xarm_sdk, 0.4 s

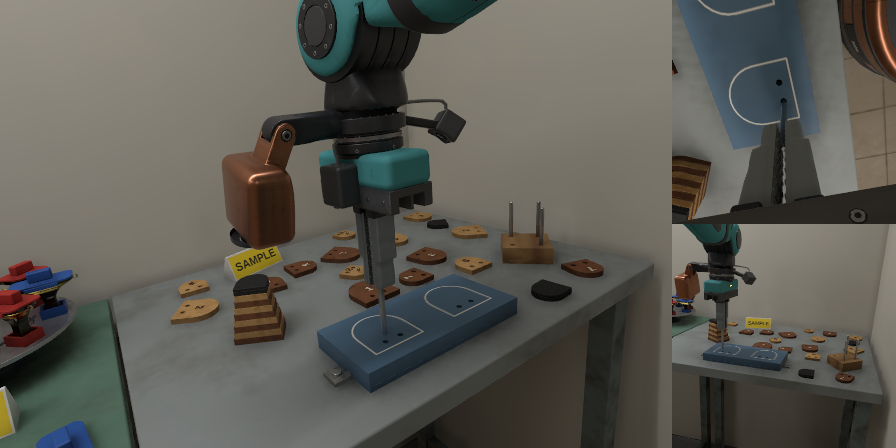R 462 265 101, 0 0 -100, -90 -44 0, 4. Camera 93 328 263, 96 -7 -28, -10 -99 -11
arm.set_servo_cartesian([461.6, 265.2, 100.9, -179.9, 0.0, -64.0])
arm.set_gripper_position(35)

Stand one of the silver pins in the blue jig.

arm.set_servo_cartesian([461.7, 264.2, 99.6, -179.8, 0.0, -63.9])
arm.set_gripper_position(0)
